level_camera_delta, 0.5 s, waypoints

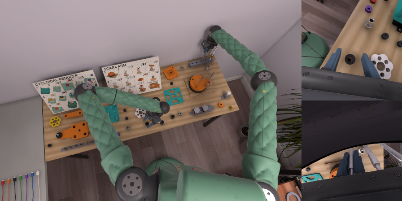R 441 1147 855, 0 100 0, 97 0 26, 12. L -34 1260 294, -56 77 -32, -49 0 87, 52. Base. Camera 1329, 0 94 35, 100 0 0

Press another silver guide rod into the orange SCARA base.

R500451500500500500489 L500500500 B500500500
